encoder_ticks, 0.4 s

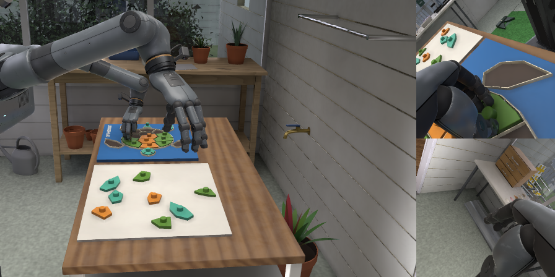R joints 92 60 -57 38 -123 85 -141, 739 -431 1230, 0 0 -100, 69 -72 0, 96, tips 17 -13 122, 29 106 123, 6 107 125, -18 107 121. L joints -4 87 -18 77 129 -82 -116, 350 554 843, -1 -3 -100, 3 100 -3, 20, tips 17 -28 123, 25 -64 125, 6 -64 124, -14 -42 57. Torso joints 679. Base. Camera 871 -1325 1560, -8 93 -35, 99 10 4
3097,2733,1398,2483,643,3018,448,96,17,-13,122,29,106,123,6,107,125,-18,107,121,1998,3037,1849,2925,3518,1111,729,20,17,-28,123,25,-64,125,6,-64,124,-14,-42,57,679,0,0,2048

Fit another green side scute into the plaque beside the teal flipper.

3103,2729,1399,2474,642,3019,443,96,17,-13,122,29,106,124,6,107,125,-18,107,121,1946,3126,1869,2989,3613,1164,771,39,17,-20,123,26,-75,124,6,-74,124,-13,-40,66,675,0,0,2048
